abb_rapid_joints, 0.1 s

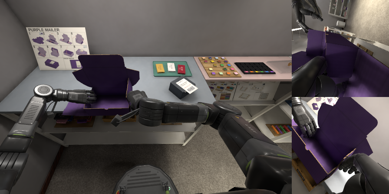R joints 60 21 -73 128 17 -95 66, 406 25 901, 22 8 -97, 92 32 24, 59, tips 15 13 125, 20 85 126, 4 88 125, -13 91 122, -27 92 108. L joints 37 41 -19 70 101 -79 -122, 543 284 801, 54 -32 -78, 32 93 -17, 0, tips 18 -43 123, 24 -55 126, 4 -54 125, -12 -54 121, -29 -54 110. Torso joints 255. Base. Head -5 47. Camera 103 -7 1339, 63 -6 -77, -8 -100 1
T_ROB_R: MoveAbsJ [60.2,20.8,-72.9,128.0,16.5,-95.1,66.2], vmax, fine, tool0;
T_ROB_R: g_MoveTo 59.4;
T_ROB_R: Set_thumb [15.0,12.5,125.2];
T_ROB_R: Set_index [20.4,85.5,125.8];
T_ROB_R: Set_middle [4.2,88.4,125.5];
T_ROB_R: Set_ring [-12.7,90.7,122.0];
T_ROB_R: Set_little [-27.3,92.1,108.2];
T_ROB_L: MoveAbsJ [36.5,40.7,-18.8,70.3,100.6,-78.6,-121.6], vmax, fine, tool0;
T_ROB_L: g_MoveTo 0.0;
T_ROB_L: Set_thumb [18.0,-42.6,123.4];
T_ROB_L: Set_index [24.2,-55.1,126.2];
T_ROB_L: Set_middle [4.0,-53.9,125.0];
T_ROB_L: Set_ring [-12.0,-53.6,121.2];
T_ROB_L: Set_little [-29.2,-53.5,110.0];
Set_torso [255.3];
Set_base [0.0,0.0,0.0];
Set_head [-4.7,46.6];

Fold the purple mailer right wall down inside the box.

T_ROB_R: MoveAbsJ [60.9,19.8,-72.0,126.6,19.0,-95.3,65.3], vmax, fine, tool0;
T_ROB_R: g_MoveTo 79.8;
T_ROB_R: Set_thumb [14.7,0.9,124.1];
T_ROB_R: Set_index [21.4,99.5,123.8];
T_ROB_R: Set_middle [4.1,93.0,125.5];
T_ROB_R: Set_ring [-12.7,93.6,122.0];
T_ROB_R: Set_little [-27.2,93.3,107.6];
T_ROB_L: MoveAbsJ [35.7,40.1,-19.0,69.1,99.7,-77.8,-123.4], vmax, fine, tool0;
T_ROB_L: Set_thumb [18.8,-67.5,110.6];
T_ROB_L: Set_index [20.0,-37.5,118.5];
T_ROB_L: Set_middle [4.4,-47.0,121.6];
T_ROB_L: Set_ring [-11.7,-51.5,120.2];
T_ROB_L: Set_little [-27.4,-50.7,108.5];
Set_torso [254.5];
Set_base [0.1,0.1,0.0];
